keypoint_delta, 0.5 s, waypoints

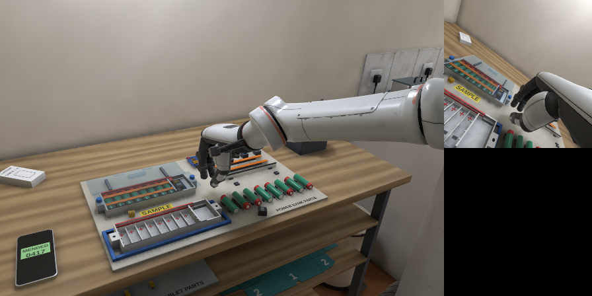R -5 465 768, -13 97 21, -48 -25 84, 11, tips 21 50 177, 34 83 178, 9 83 178, -14 57 94, -30 55 84. Base. Camera 1360, 2 45 89, 100 -4 0

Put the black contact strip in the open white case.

R606507640518502468513510477t500500500i500500500m500500500r500500500l500500500 B500500500
